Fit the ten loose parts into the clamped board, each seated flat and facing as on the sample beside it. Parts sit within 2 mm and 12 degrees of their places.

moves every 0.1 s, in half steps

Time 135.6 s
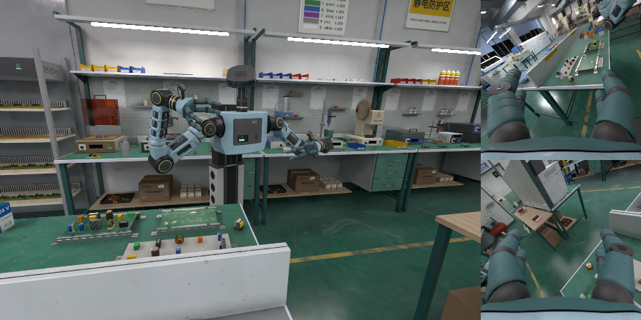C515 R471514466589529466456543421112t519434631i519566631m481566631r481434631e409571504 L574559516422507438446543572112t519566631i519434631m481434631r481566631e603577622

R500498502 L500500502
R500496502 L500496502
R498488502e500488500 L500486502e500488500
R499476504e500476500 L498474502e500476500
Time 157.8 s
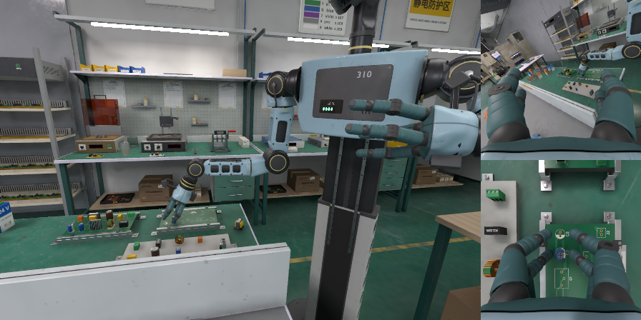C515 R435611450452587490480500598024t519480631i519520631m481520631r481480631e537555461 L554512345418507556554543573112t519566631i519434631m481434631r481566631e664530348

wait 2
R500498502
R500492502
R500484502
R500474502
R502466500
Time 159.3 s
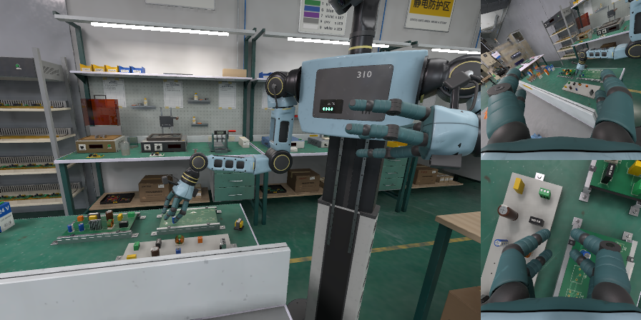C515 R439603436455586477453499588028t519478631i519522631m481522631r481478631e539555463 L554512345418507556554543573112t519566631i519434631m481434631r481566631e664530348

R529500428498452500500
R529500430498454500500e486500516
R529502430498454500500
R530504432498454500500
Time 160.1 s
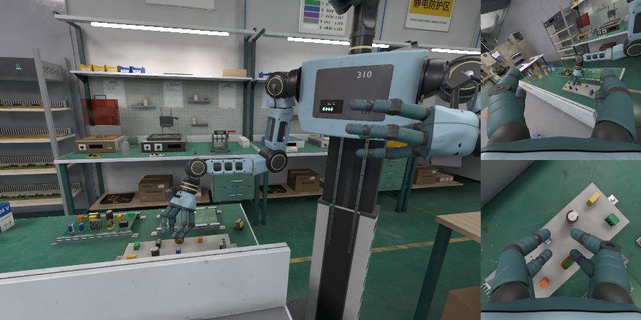C515 R450605411474586455414500550028t519478631i519522631m481522631r481478631e534555466 L554512345418507556554543573112t519566631i519434631m481434631r481566631e664530348

R521524452498466500500
R517518465498474500500
R511510480498484500500
hold
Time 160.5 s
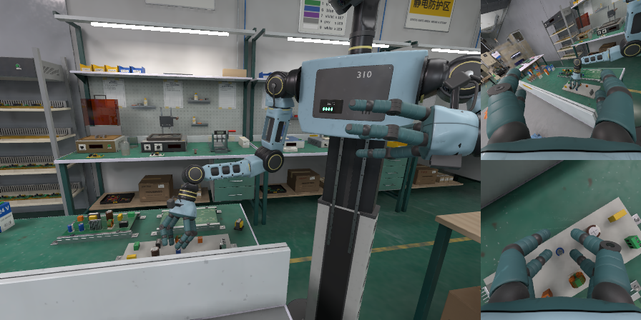C515 R453609402483585450405500532028t519478631i519522631m481522631r481478631e530555465 L554512345418507556554543573112t519566631i519434631m481434631r481566631e664530348

hold
hold
R500510500t500501500i500499500m500499500r500502500
R500522500t500504499i500494498m500493498r500507498
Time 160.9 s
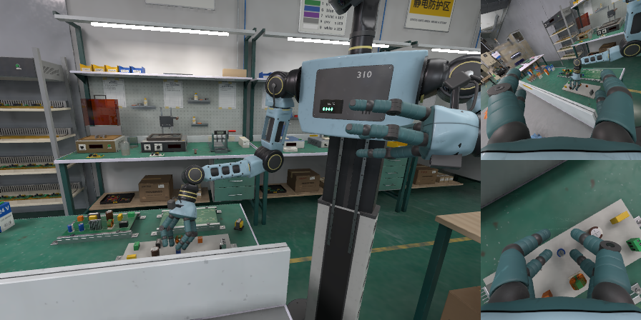C515 R454609402484585450405500531028t519478631i519522631m481522631r481478631e530555465 L554512345418507556554543573112t519566631i519434631m481434631r481566631e664530348

R500526500t500501500i500499500m500499500r500501500
R502524502t500504499i500494499m500494499r500505499
R500516502t500504501i500497501m500497501r500503501
Rt500504500r500504500
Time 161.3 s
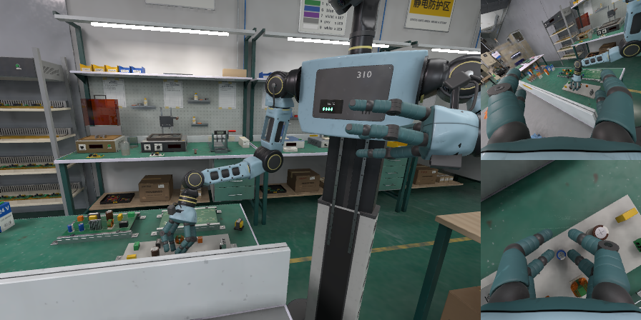C515 R454614402484585450405500531019t519482631i519517630m481517631r481482631e530555464 L554512345418507556554543573112t519566631i519434631m481434631r481566631e664530348

R500504502t500504501i500497501m500496501r500504501
Rt500505500i500495500m500495500r500505500
Rt500505500i500495500m500495500r500505500
Rt500506500i500494500m500499500r500500499
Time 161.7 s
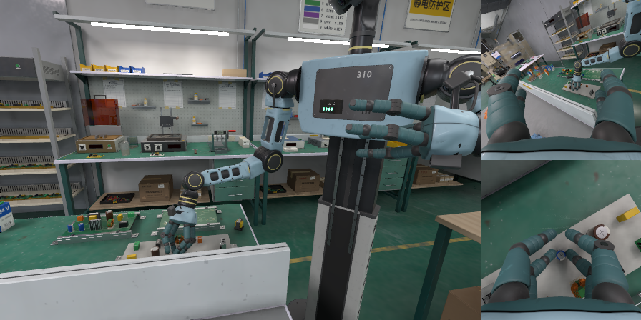C515 R453614402483585450405500531012t519486631i519514631m481515632r481485631e530555464 L554512345418507556554543573112t519566631i519434631m481434631r481566631e664530348

Rt500505500i500495500
Rt500505500i500495500r500500499
Rt500506500i500495500
Rt500501499i500498499m500496498
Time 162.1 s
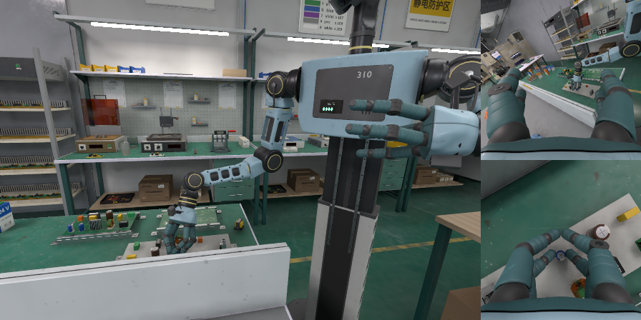C515 R453614402483585450405500531000t519493631i519508631m481515632r481485631e530555464 L554512345418507556554543573112t519566631i519434631m481434631r481566631e664530348

Rt500503498i500494497m500491497r500507498
Rt500502498i500496497m500492497r500506498
Rt500505497i500491495m500489495r500510496
Rt500502499i500497498m500495498r500505498
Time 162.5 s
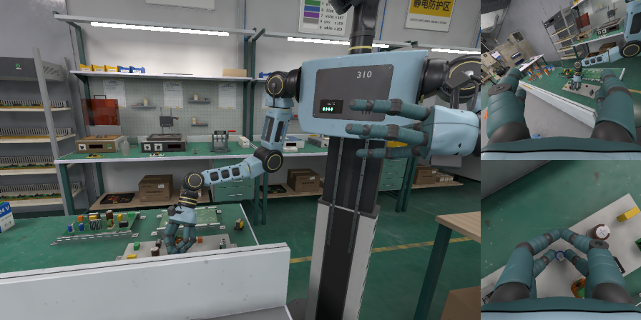C515 R453614402483585450405500531000t519494630i519506630m481513631r481485631e530555464 L554512345418507556554543573112t519566631i519434631m481434631r481566631e664530348

R500496502i500497499
R502492502t500501500
R502484502i500497499
R502476502r500505499
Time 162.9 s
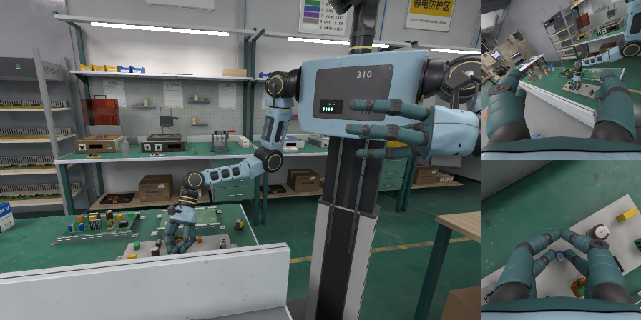C515 R454614402483585450405500531000t519493630i519507630m481513631r481485631e530555465 L554512345418507556554543573112t519566631i519434631m481434631r481566631e664530348

R499464504500504500500
R494452511500510500500t500502499
R487448522500522500500
R479450534500532500500
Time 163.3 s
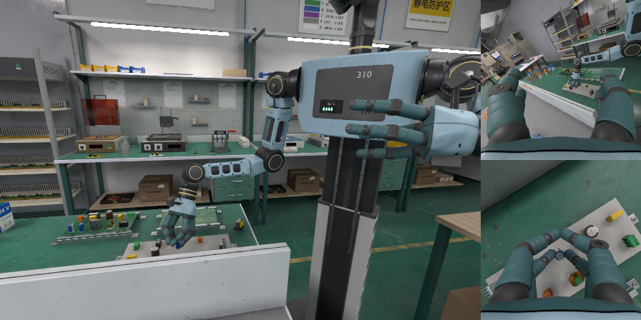C515 R452606403481585451407500536000t519493630i519507630m481513631r481485631e531555465 L554512345418507556554543573112t519566631i519434631m481434631r481566631e664530348

R474460543500540500500
R471470547500546500500
R471482549500548500500
R472492551500550500500
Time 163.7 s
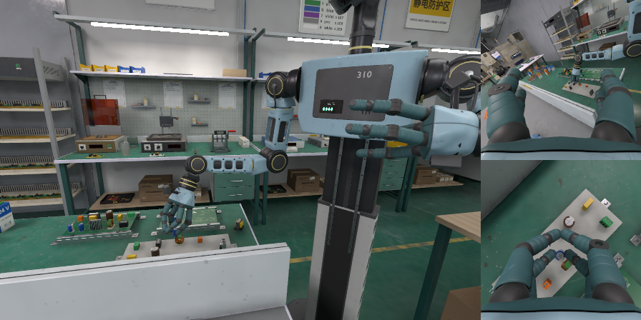C515 R448601410471585456417500555000t519493630i519507630m481513631r481485631e535555464 L554512345418507556554543573112t519566631i519434631m481434631r481566631e664530348

R470496551500550500500
R470498551500550502500
R470498551500550502500
R472500551500550502500
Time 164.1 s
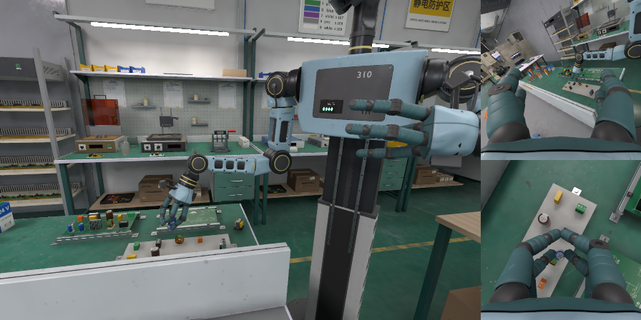C515 R442600420458585468439500579000t519493630i519507630m481513631r481485631e538555461 L554512345418507556554543573112t519566631i519434631m481434631r481566631e664530348

R472500551500552500500
R472500551500552500500
R472500551500550500500
R472500553500550500500
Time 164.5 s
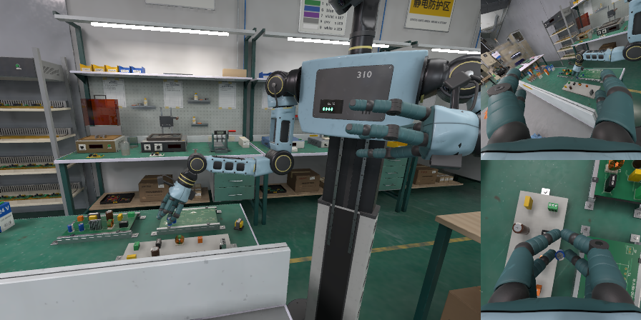C515 R437600429450585481465501594000t519493630i519507630m481513631r481485631e539555456 L554512345418507556554543573112t519566631i519434631m481434631r481566631e664530348

R472500553500550500500
R472500553502550500500
R474500551502550500500
R474504551502550500500
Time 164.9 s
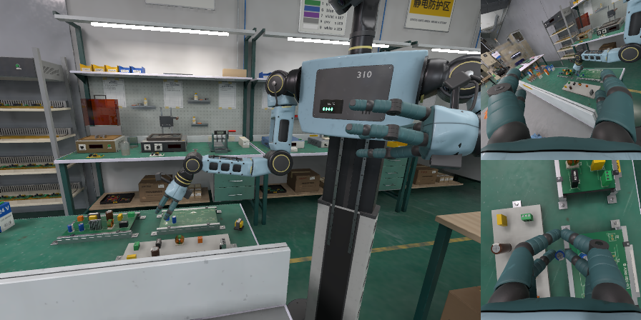C515 R433600437448585494490501600000t519493630i519507630m481513631r481485631e537554450 L554512345418507556554543573112t519566631i519434631m481434631r481566631e664530348

R474510551500550502500
R475518549500546502500
R480526542500540500500
R485532533500532500500
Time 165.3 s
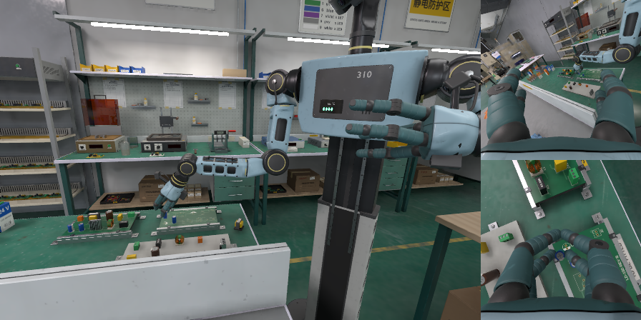C515 R428603446448585511521501598000t519493630i519507630m481513631r481485631e532553446 L554512345418507556554543573112t519566631i519434631m481434631r481566631e664530348

R489530522500522500500
R494524513
R499516506
hold
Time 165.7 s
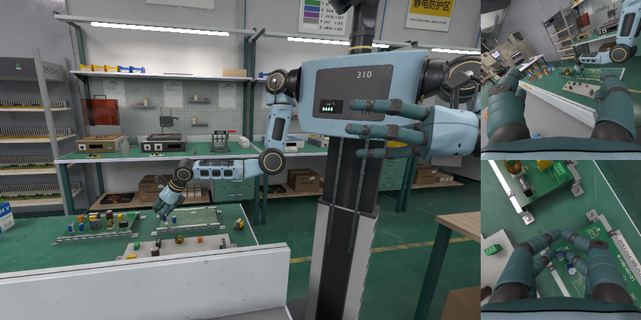C515 R426608449449585516531501595000t519493630i519507630m481513631r481485631e530552445 L554512345418507556554543573112t519566631i519434631m481434631r481566631e664530348

hold
hold
hold
R498502502
R499504504e495502509
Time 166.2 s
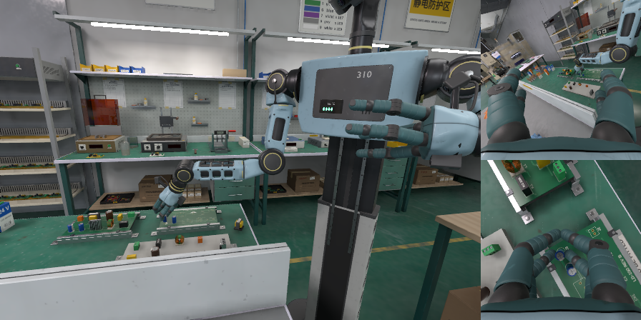C515 R426608449449585516531500595000t519493630i519507630m481513631r481485631e530552445 L554512345418507556554543573112t519566631i519434631m481434631r481566631e664530348

R499504504
R500504502
R500504502
R500506502
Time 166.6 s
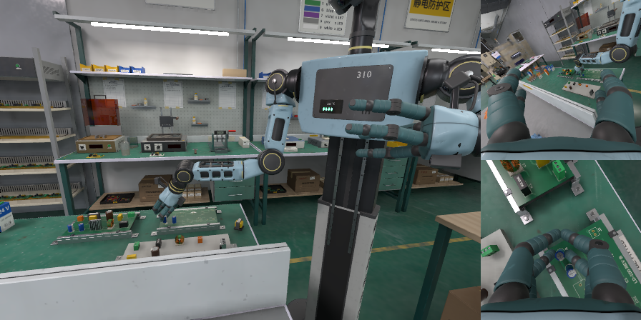C515 R426609449449585516530500595000t519493630i519507630m481513631r481485631e529553446 L554512345418507556554543573112t519566631i519434631m481434631r481566631e664530348

hold
hold
hold
R502504502
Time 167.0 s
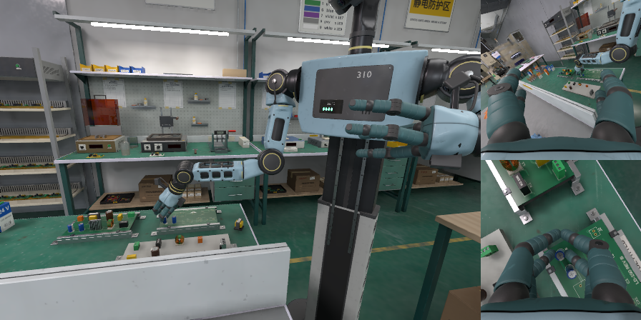C515 R426610449449585516530500595000t519493630i519507630m481513631r481485631e529553446 L554512345418507556554543573112t519566631i519434631m481434631r481566631e664530348

R502506502
R502506502t500498500i500501500m500498499r500503499
Rt500491501i500508501m500503500r500499500
Rt500487501i500513501m500507500r500496500
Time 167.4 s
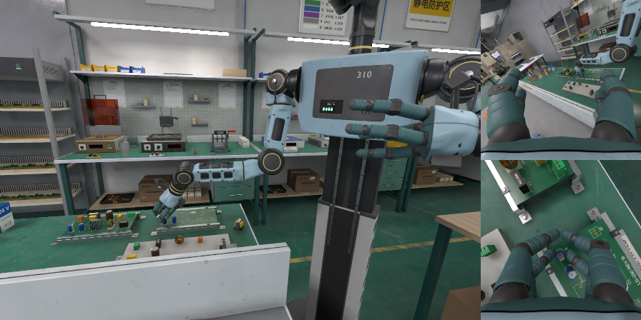C515 R426611449449585516530500595005t519489631i519510631m481515631r481484631e529553447 L554512345418507556554543573112t519566631i519434631m481434631r481566631e664530348

Rm500507500r500495500
hold
Rm500502500r500498500
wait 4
R500494500
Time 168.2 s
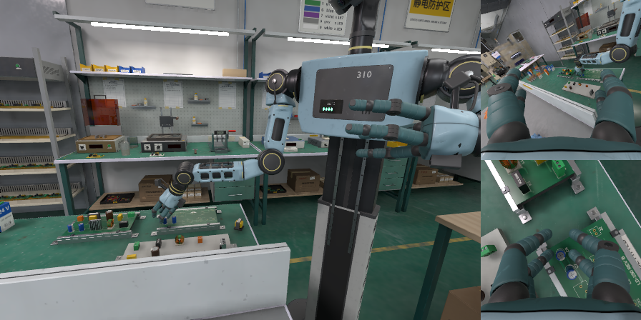C515 R426611449449585516530500595023t519480631i519520631m481520631r481480631e529553447 L554512345418507556554543573112t519566631i519434631m481434631r481566631e664530348

R500486500
R500472502
R502464502
R513464494500494500500
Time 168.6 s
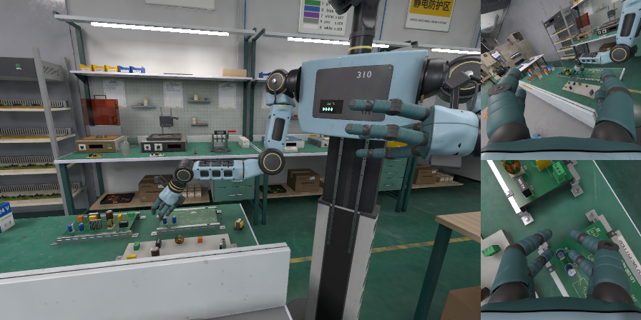C515 R426607449449585516531500595023t519480631i519520631m481520631r481480631e530553446 L554512345418507556554543573112t519566631i519434631m481434631r481566631e664530348

R528470483500490500500t500499500i500501500m500501500r500499500
R546478472500482500500
R561486464500478500500e559506517
R572492456500472498500e566508542
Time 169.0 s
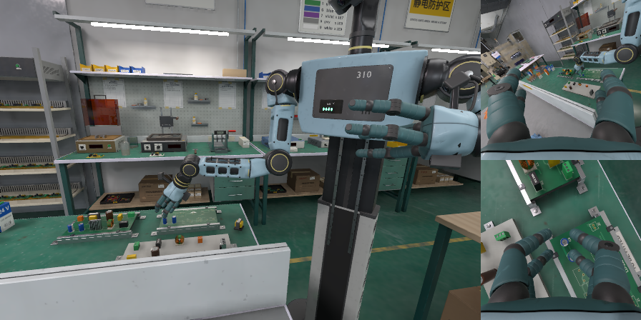C515 R432603445448585512522500598025t519479631i519520631m481521631r481479631e537553446 L554512345418507556554543573112t519566631i519434631m481434631r481566631e664530348

R579498451500470498500e563508563
R581504450500468498500e558506574
R583512450500468498500e551504579
R585520448500468498500e547498576
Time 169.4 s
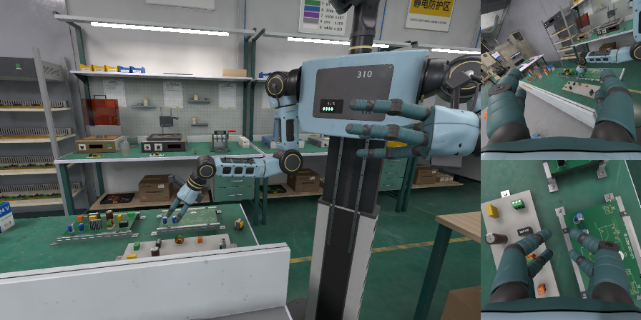C515 R444602438447585504507500600025t519479631i519521631m481521631r481479631e548554457 L554512345418507557554543573112t519566631i519434631m481434631r481566631e664530348

R583528448500468498500e540494571
R579534451500470498500e531492564
R574538456498472498500e528492548
R561534464498478498500e523492531
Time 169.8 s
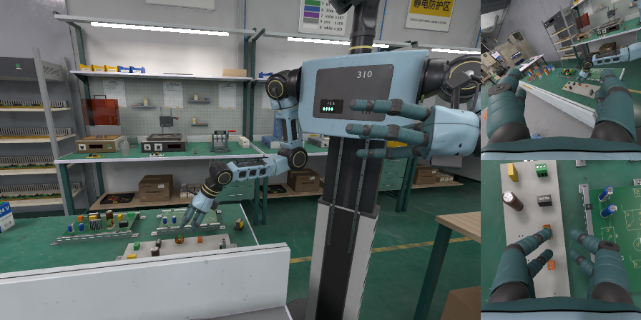C515 R459608427448585494487499599025t519479631i519521631m481521631r481479631e554553468 L554512345418507556554543573112t519566631i519434631m481434631r481566631e664530348

R546524474498482498500e519494517
R528512485
R513506494500494498500
hold
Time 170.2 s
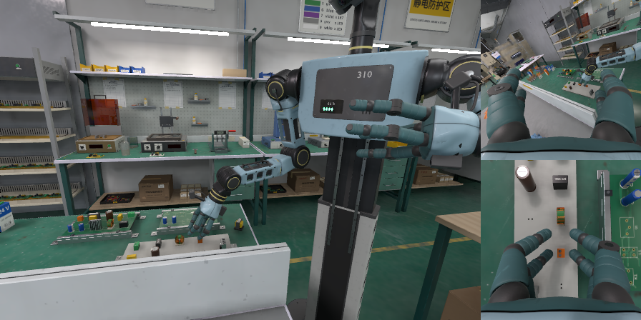C515 R465611424449586489480500598025t519479631i519521631m481521631r481479631e557552470 L554512345418507556554543573112t519566631i519434631m481434631r481566631e664530348

hold
hold
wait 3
R499500504
hold
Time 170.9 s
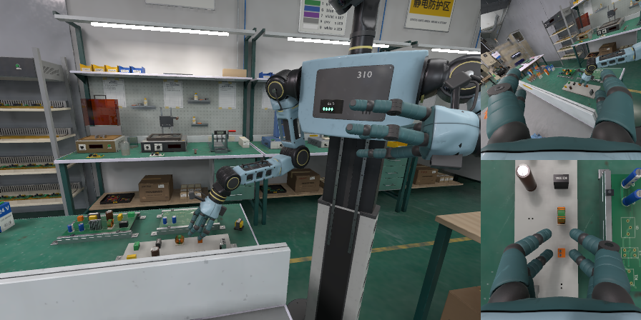C515 R465611424450586489479500598025t519479631i519521631m481521631r481479631e557552470 L554512345418507556554543573112t519566631i519434631m481434631r481566631e664530348

hold
R500500502
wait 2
R500508502t500503499i500496499m500497499r500504499
R500516502t500507498i500491497m500492498r500509497
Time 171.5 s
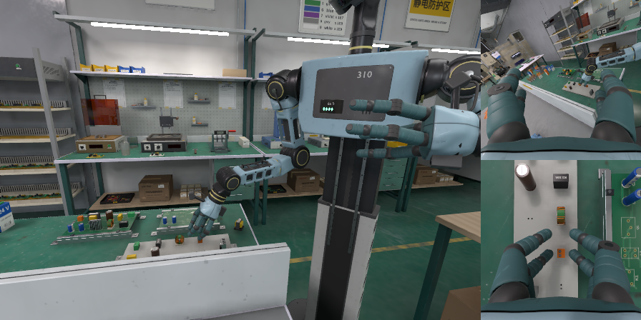C515 R465612424450586489479500598023t519480631i519519631m481520631r481480631e557552470 L554512345418507556554543573112t519566631i519434631m481434631r481566631e664530348

R500522502t500503499i500497499m500497499r500503499
R500520502t500504499i500493498m500494499r500507498
R500516502t500503501i500498501m500498501r500502501
R500510502
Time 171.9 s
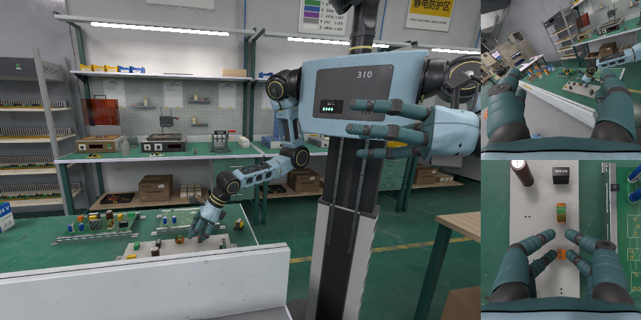C515 R465615424450586489479500598011t519486630i519513630m481515630r481486630e556553469 L554512345418507556554543573112t519566631i519434631m481434631r481566631e664530348

Rt500503501i500499501m500498501r500501501
Rt500504500i500497501m500503501r500497501
Rt500505500
Rt500505500i500496500m500503500
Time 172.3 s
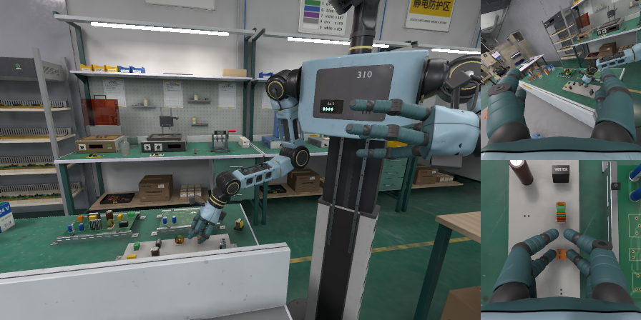C515 R465616424450586489479500598005t519490631i519511631m481517631r481484631e556553469 L554512345418507556554543573112t519566631i519434631m481434631r481566631e664530348

Rt500505500i500496500
Rt500505500i500495500
hold
Rt500501500r500501500
Rt500504498i500495497m500494498r500507498
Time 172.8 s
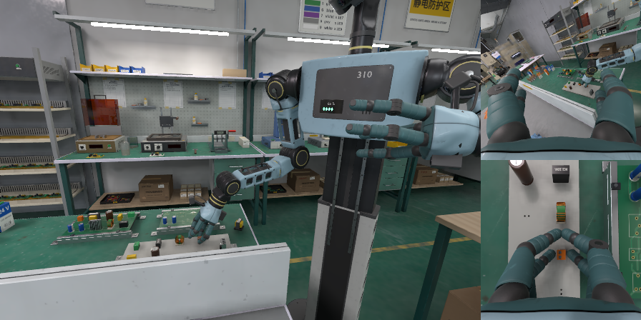C515 R465616424450586489479500598000t519494631i519508632m481518631r481483631e556553469 L554512345418507556554543573112t519566631i519434631m481434631r481566631e664530348

Rt500502499i500496499m500496500r500505500
Rt500502500m500496500
Ri500499499m500501500r500499500
Rt500504498i500495497m500497498r500503498
Rm500497498
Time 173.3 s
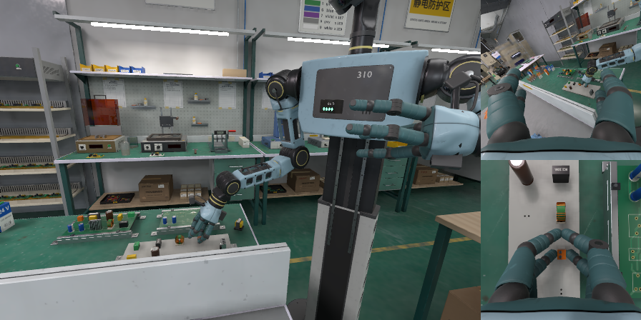C515 R465615424450586489479500598000t519494632i519508631m481515631r481487631e556553469 L554512345418507556554543573112t519566631i519434631m481434631r481566631e664530348

Rt500505498i500493498m500495499r500505499
hold
Rr500504499
Rm500496499
Rt500503498i500494497
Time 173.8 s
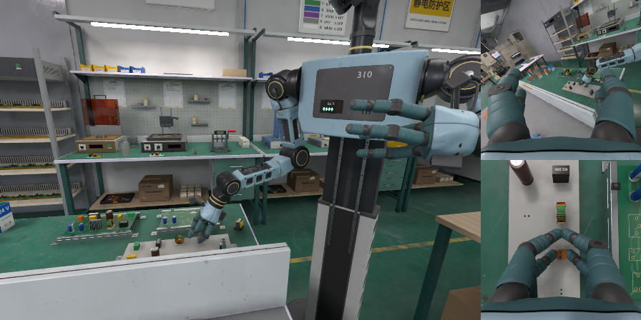C515 R465615424450586489479500598000t519495631i519508632m481515631r481488631e556553469 L554512345418507556554543573112t519566631i519434631m481434631r481566631e664530348

hold
R500496502
R500490502
R500480502i500495498
R499472504
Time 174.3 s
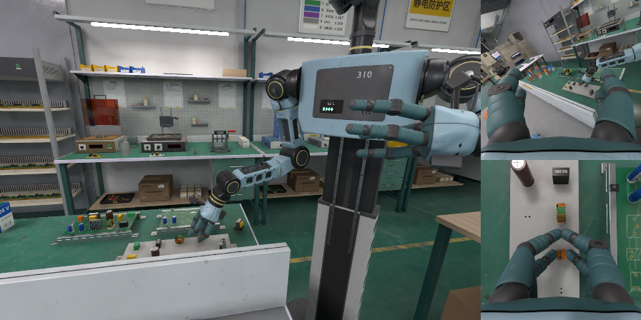C515 R465614424450586489479500598000t519495631i519507631m481515631r481488631e556553469 L554512345418507556554543573112t519566631i519434631m481434631r481566631e664530348

R486458514t500503499
R471448531
R449442551i500496498e465504532
R432446568
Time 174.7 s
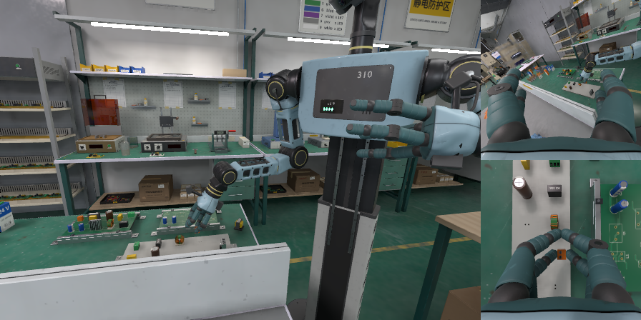C515 R462607427450586489479500598000t519495631i519507631m481515631r481488631e554553472 L554512345418507556554543573112t519566631i519434631m481434631r481566631e664530348

R418458580
R411472587
R409484590t500502499
R409492592e429492540
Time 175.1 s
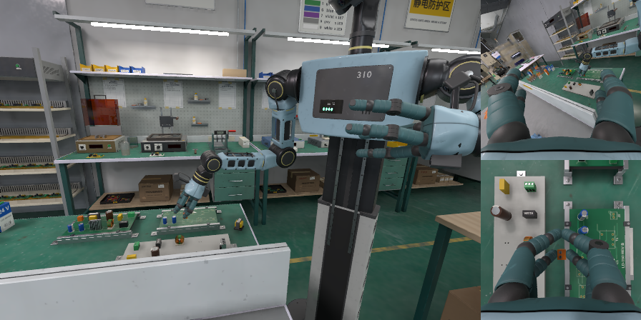C515 R446601442450586489479500598000t519495631i519508631m481515631r481488631e544553479 L554512345418507556554543573112t519566631i519434631m481434631r481566631e664530348

R409500592e429488540
R411508591e429486536
R417520586i500496498
R421528578
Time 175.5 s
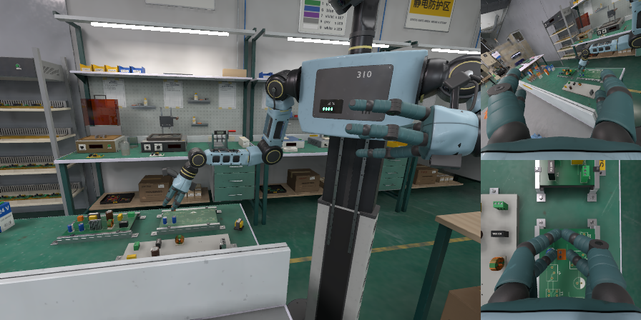C515 R431602457450586489479500598000t519495631i519507631m481515631r481488631e532551485 L554512345418507556554543573112t519566631i519434631m481434631r481566631e664530348

R438534565t500502498
R453536550
R475530530
R490522514t500502499
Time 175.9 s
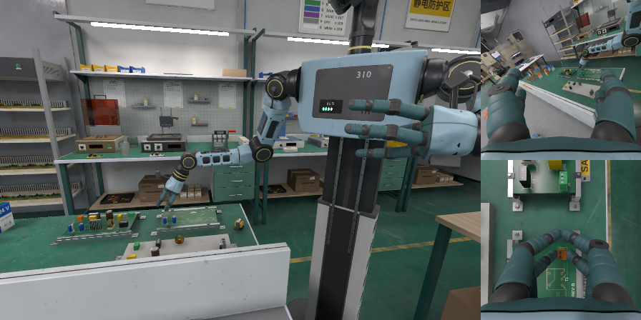C515 R422607466450586489479501598000t519494630i519507631m481515631r481488631e524549486 L554512345418507556554543573112t519566631i519434631m481434631r481566631e664530348

R499510504
hold
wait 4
R502498500
Ri500497499
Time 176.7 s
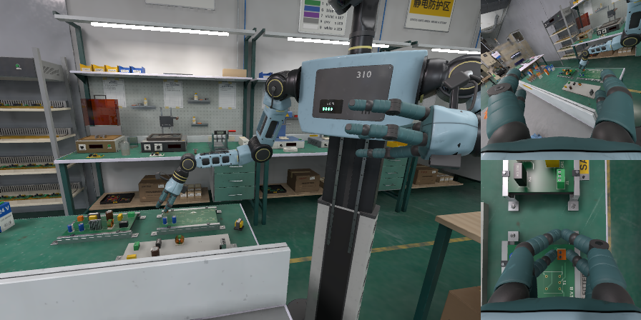C515 R421610466450586489479500598000t519494630i519507630m481515631r481488631e523549485 L554512345418507556554543573112t519566631i519434631m481434631r481566631e664530348

hold
hold
R504502499
hold
R504504499500498500500
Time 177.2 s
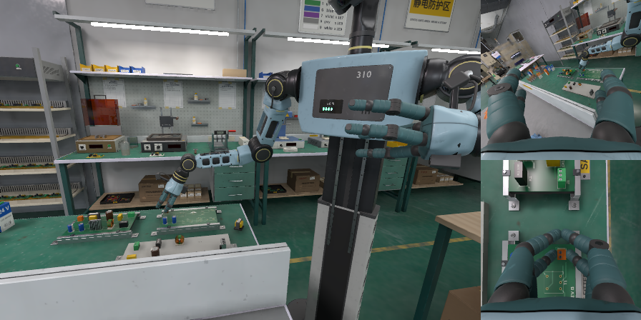C515 R421610466450586489479500598000t519494630i519507631m481515631r481488631e523549485 L554512345418507556554543573112t519566631i519434631m481434631r481566631e664530348

R502504502
R502506502
R502506502
hold
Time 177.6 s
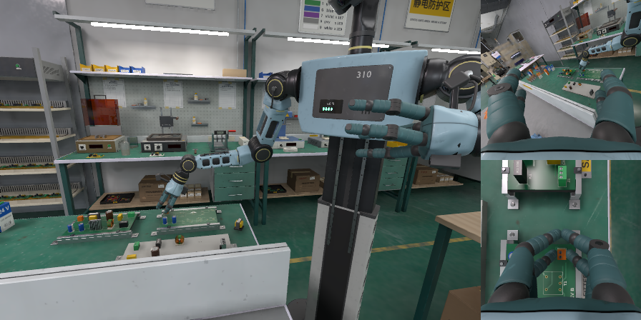C515 R422611466450586489478500598000t519494630i519507631m481515631r481488631e523549485 L554512345418507556554543573112t519566631i519434631m481434631r481566631e664530348

hold
hold
hold
R502504500
